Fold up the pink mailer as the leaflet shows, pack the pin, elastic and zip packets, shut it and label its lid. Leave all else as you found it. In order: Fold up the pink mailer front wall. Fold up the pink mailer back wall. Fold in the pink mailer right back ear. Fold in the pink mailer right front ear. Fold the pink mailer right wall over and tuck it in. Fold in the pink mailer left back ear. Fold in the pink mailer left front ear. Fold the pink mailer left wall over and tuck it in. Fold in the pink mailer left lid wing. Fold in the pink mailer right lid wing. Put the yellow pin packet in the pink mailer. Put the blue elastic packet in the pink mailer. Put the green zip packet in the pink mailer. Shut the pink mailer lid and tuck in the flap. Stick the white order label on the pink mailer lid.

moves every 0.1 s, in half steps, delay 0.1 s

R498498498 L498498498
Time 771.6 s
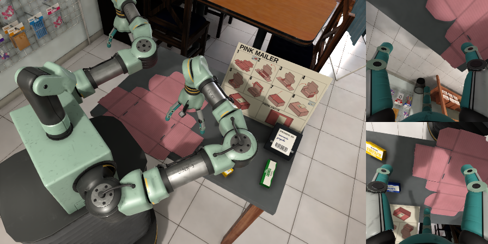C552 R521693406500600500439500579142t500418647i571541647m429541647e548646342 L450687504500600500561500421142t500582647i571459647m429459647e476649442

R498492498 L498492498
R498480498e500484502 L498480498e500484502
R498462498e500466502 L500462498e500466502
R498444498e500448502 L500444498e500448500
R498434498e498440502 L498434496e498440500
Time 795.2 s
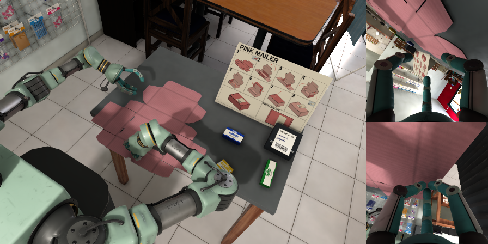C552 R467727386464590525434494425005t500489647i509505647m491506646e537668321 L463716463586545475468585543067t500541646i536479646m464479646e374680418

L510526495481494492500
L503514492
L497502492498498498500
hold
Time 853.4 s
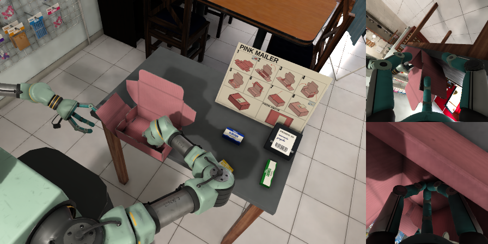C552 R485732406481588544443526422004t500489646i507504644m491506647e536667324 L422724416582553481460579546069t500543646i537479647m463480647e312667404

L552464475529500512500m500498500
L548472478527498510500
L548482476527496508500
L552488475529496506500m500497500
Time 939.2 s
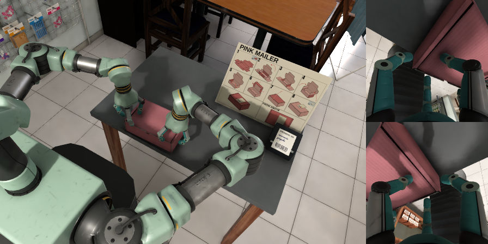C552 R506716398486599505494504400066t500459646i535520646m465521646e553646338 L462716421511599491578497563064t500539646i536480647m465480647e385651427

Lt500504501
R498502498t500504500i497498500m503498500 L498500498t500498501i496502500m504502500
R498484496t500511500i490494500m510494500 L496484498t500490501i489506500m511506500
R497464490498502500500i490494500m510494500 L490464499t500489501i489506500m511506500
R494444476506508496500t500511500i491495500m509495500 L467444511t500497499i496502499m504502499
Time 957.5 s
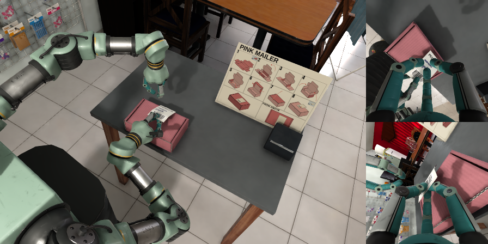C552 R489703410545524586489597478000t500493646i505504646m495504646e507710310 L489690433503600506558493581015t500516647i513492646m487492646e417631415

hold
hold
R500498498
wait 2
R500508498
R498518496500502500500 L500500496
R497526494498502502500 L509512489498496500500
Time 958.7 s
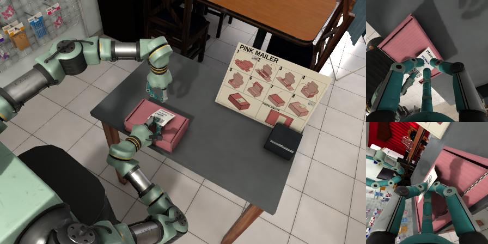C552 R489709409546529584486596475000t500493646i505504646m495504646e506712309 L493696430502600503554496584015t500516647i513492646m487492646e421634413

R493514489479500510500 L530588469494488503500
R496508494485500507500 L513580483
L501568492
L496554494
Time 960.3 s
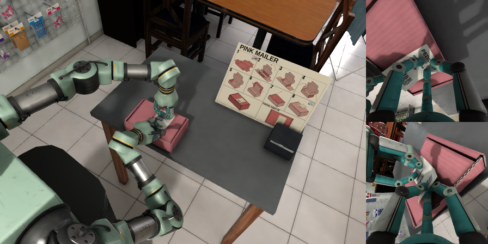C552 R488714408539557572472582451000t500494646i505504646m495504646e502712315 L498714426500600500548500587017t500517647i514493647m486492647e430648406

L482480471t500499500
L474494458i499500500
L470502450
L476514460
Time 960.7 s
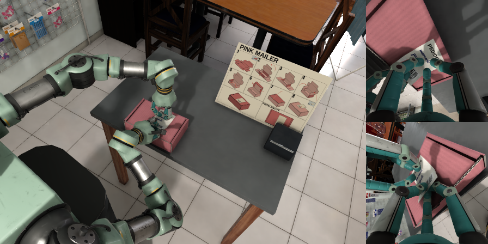C552 R488714408539557572472582450000t500494646i505504646m495504646e502712315 L496712421500600500548500587016t500516647i514493647m486492647e427645409

L486524477
L493530491
L498528496
L498520498
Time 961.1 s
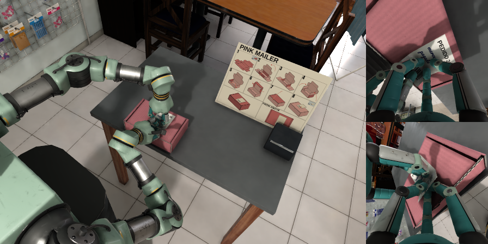C552 R488715408539557572472582450000t500494646i505504646m495504646e502712315 L494715417500600500548500588015t500516647i513493647m487492647e423647412

Li501499500m499500500
hold
Lm499501500
hold
Lt500501501
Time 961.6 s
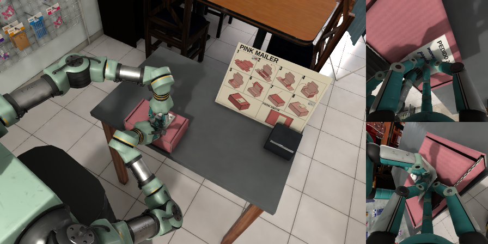C552 R488715408539558572472582450000t500494646i505504646m495504646e502712315 L494716417501600500548499588015t500515646i514492646m487491646e423648412

Lt500502501
hold
Rt500514492i483489487m517490487 Li501501501m498501501
Rt500499500i499500500m501500500
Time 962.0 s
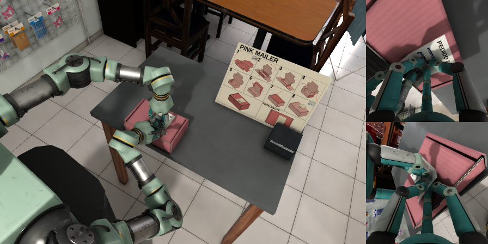C552 R488715408539557572472582450000t500494646i505504646m495504646e502712315 L494716417501600500548499588015t500515646i514491646m487492646e423648412

Rt500499500i501501500m499501500 Lt500503501
Rt500498500i502501500m498501500 Lt500503502m498501502
Rt500497499i503501499m498501499 Li501501502
R500498498t500493499i506503499m494502499 Lt500499500i498502499m502501499
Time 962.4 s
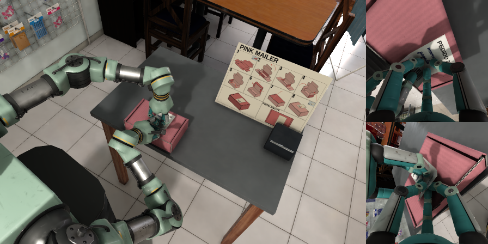C552 R488714408539557572472582450003t500491646i507506647m493506646e502712315 L494716417501600500548499588014t500515646i514492646m487493646e423648412

Rt500494500i508503499m493502500 Lt500495498i493504497m506504497
Rt500496501i508502500m492502501 Lt500496499i495503498m505502498
Rt500498501i508502501m493501501 Lt500499500i498501499m502501499
Ri509501502m498500501 Li501499501m499499501
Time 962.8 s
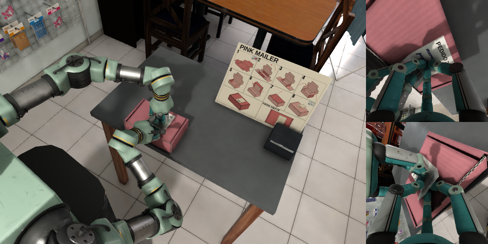C552 R488714408539557572472582450015t500484646i511509645m485509646e502712315 L494716418501600501548499588004t500511644i508495644m491495644e423648412

Rm501500500 Lt500503502i502499501m498499501
Ri508500502 Li503498501m497498501
R499498490i508500503 Li503498502m497498502
R494496476 Li503498502
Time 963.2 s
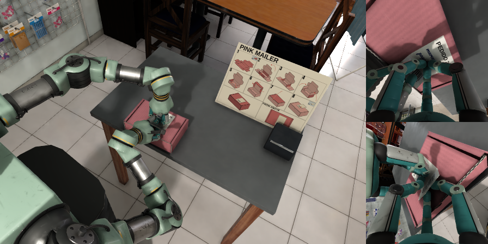C552 R487714408539557572472582450017t500484646i513509645m485509647e502712315 L494716418501600501548499587005t500511644i509495644m491495644e423648412

R487496463i505500502 Lt500504502i503498502m497498502
R478494458i497500500
R484492457498500500500i495499499 L496506496
R494486456496498500500 L496494496
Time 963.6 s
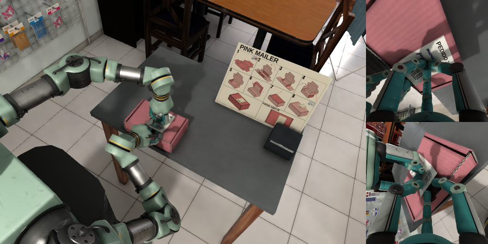C552 R485713402539557572472582450019t500484646i518509647m485509647e500714313 L494716418501600501548499588006t500512644i509495644m491495644e423648412

R518478452492498503500 L496482496i503498502
R543470444491496507500 L496470498m497498501
R567464442489496509500i499500500 L493466491t500502501i502499501m498498501
R586464448491496511500 L488476477
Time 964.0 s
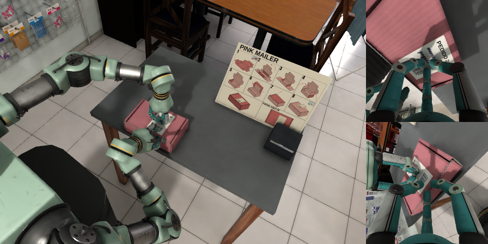C552 R489710394537561570471579446017t500484646i515508647m485509647e501716309 L493714417500600500548500588012t500515646i512493646m488493646e423647412

R597464456491498511500 L479490462
R603466461493498511500e582450445 L472500452m499500500
R603468465493498511500e577448441 L474508456
R601468465493496511500e571446440 L482520471
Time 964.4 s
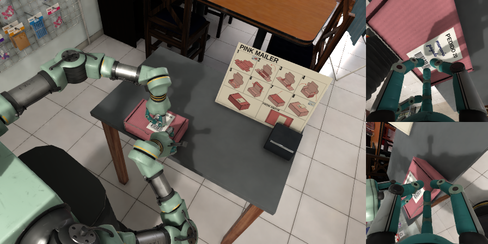C552 R505705387531567568467574442017t500484646i514508647m485509647e513710301 L490712411500600500548500587015t500516646i513493647m487492647e420645414

R592470468493498511500e560452447 L491528487
R574474474495498508500e545460458 L496532494
R551480482497498506500e528474474 L496526498
R525488490e513486487
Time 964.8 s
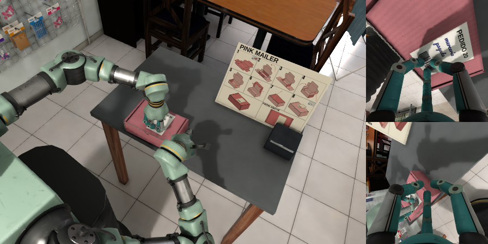C552 R520701382526571566464570439017t500484646i514508647m485509647e524701291 L489716409500600500548500588014t500515646i513492646m486492646e419647415

L496516498t500501501i501500500
hold
hold
Li501500501
Lt500502502m500500501
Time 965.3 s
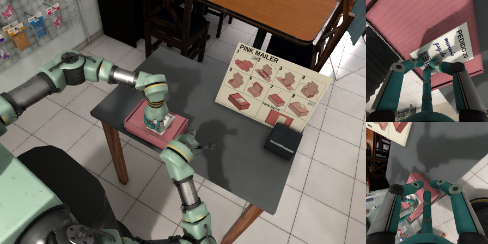C552 R522700381525571565464570438017t500484646i514508647m485509647e526700289 L489716409501600501548499588014t500515646i513492646m486492646e419648415

Li502500501
hold
Lt500503502
R498498502
R498500502 Li502500501
Lt500504502
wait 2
Rt500496500i504502500m497502500 L496498498t500509502i506497501m496499500
Rt500487500i511507500m489506500 L494478499t500519502i515492501m487493500
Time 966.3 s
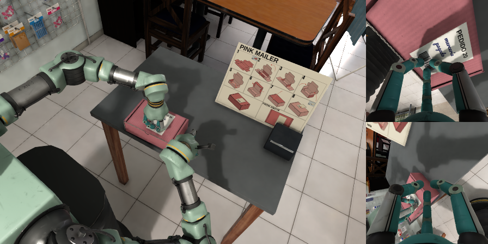C552 R522701381525571565464570438017t500484647i514508647m485509647e525700289 L489716409501600501548499588014t500515646i513492646m486492647e419648415

Rt500480500i518510500m482510500 L488448501500500500500t500529501i525486500m477487500
Rt500475500i522513500m478512500 L478422506t500531499i522487499m479488500e475460514
R496494498t500481500i517510500m483510500 L449422512503498494500t500513498i512493499m487492499
L420438523505498490500t500501499i503498500m495497500
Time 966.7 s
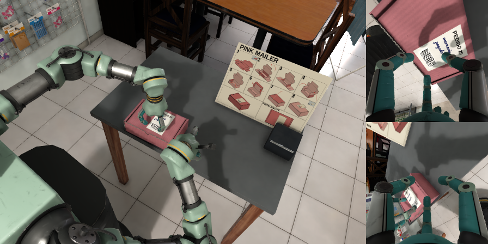C552 R523701381525572565463569438063t500459647i534519647m466519647e526700289 L487708410501600501548499588069t500547647i536479647m466480647e417643416

L398456531505496486500t500495500
Rt500499500 L391462535505496486500
L391464535505496486500
L390466533505498486500
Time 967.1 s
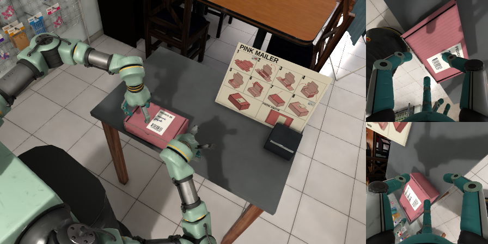C552 R522701381525571565464569438077t500453647i540523647m460523647e525700289 L469700416510599504546491589070t500543647i537479647m463479647e394639427

L390466531505498486500
L390466531505498486500
L390466533507498485500
L394466533507496485500
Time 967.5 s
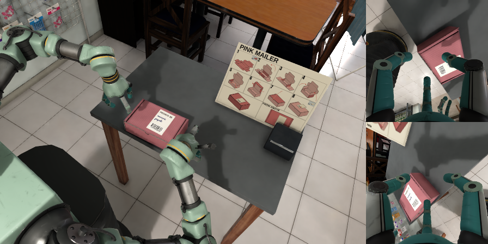C552 R523701381525571565464569438077t500453647i540523647m460524647e525700289 L454695421518598507544486589070t500543647i537479647m463479647e377638431

L410470528505498488500
L431478520503498492500
L461486511
L482492504500500498500
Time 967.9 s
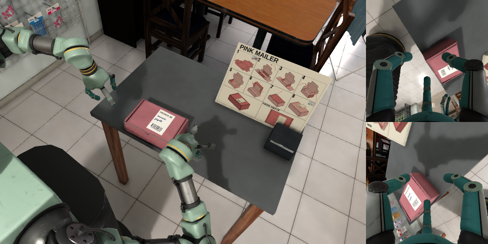C552 R522700381525571565464569438077t500453647i540523647m460524647e525700289 L440690426525596510541480589070t500543647i537479647m463479647e357638431

hold
hold
hold
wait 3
R500496496
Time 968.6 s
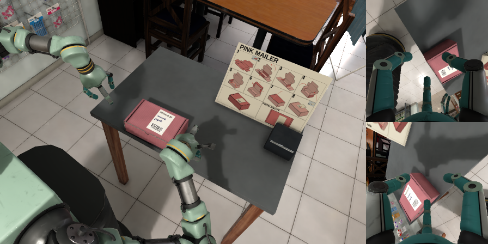C552 R522701381525571565464569438077t500453647i540523647m460524647e525700289 L438690426525596510541480589070t500543647i537479647m463479647e354638430

hold
hold
hold
hold
hold
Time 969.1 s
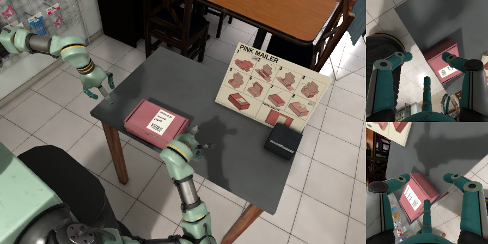C552 R523700381525571565464569438077t500453647i540523647m460524647e526700289 L438690426525596510541480589070t500543647i537479647m463479647e354638430

hold
hold
hold
hold
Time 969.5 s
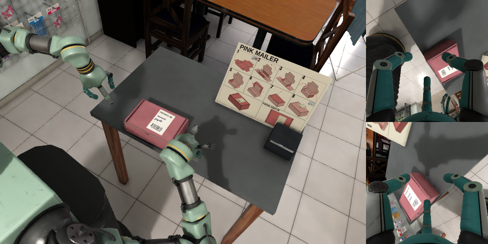C552 R523700381525571565464569438077t500453647i540523647m460524647e526700289 L438690426525596510541480589070t500543647i537479647m463479647e354638430

hold
hold
hold
hold
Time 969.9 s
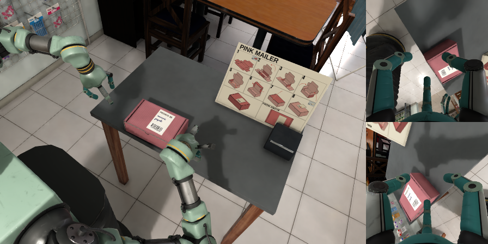C552 R523700381525571565464569438077t500453647i540523647m460524647e526700289 L438690426525596510541480589070t500543647i537479647m463479647e354638430

done
